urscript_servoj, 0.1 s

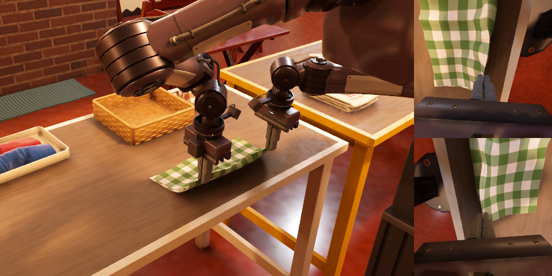R joints -9 11 -40 107 -4 -90 -46, 317 -23 53, 5 0 -100, 100 2 5, 2. L joints 43 59 -85 115 -61 -37 45, 314 218 54, 5 0 -100, -100 -2 -5, 2. Torso joints 859. Base. Camera -335 810 666, 64 -59 -50, -66 -75 4
servoj([-0.1614, 0.1860, -0.7064, 1.8657, -0.0647, -1.5783, -0.8000]) # right
rq_move(250) # right
servoj([0.7585, 1.0354, -1.4812, 2.0015, -1.0725, -0.6452, 0.7934]) # left
rq_move(250) # left
set_torso([0.859])
set_base([0.000, 0.000, 0.0000])

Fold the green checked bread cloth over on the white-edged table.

servoj([-0.1612, 0.2048, -0.7281, 1.9398, -0.0457, -1.6318, -0.7854]) # right
rq_move(248) # right
servoj([0.7850, 1.0651, -1.4618, 2.0770, -1.1374, -0.6444, 0.8548]) # left
rq_move(248) # left
